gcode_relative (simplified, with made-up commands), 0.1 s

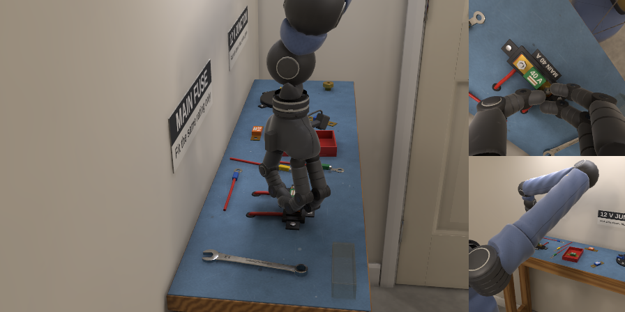R 705 36 24, -1 1 -100, -71 70 1, 0, tips 0 -14 160, 15 15 163, -15 -1 155. Camera 617 902 550, 19 -88 -44, -98 -19 -3

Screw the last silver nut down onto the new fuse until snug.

G91 G1 X0.0 Y0.0 Z0.0 A0.0 B0.0 C0.0 S3.0
M100 (thumb) 0.0 -1.3 0.2
M100 (index) 0.0 1.9 0.0
M100 (middle) 0.0 1.1 0.2
